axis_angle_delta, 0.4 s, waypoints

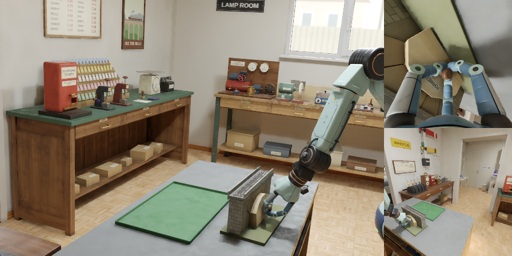R 467 237 47, 52 -7 -85, -30 91 -26, 1, tips 0 -9 142, 8 3 142, -7 4 142. Base. Camera 307 1547 615, 32 -92 -22, -94 -34 6

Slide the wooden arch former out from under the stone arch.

position: -1.9 0.3 0.2; rotation: 0.21 -0.98 -0.05 0.1; gripper: 0.0; thumb: 0.0 0.5 -0.1; index: -0.8 -0.4 -0.3; middle: 0.7 -0.5 -0.4
base: 0.0 0.0 0.0
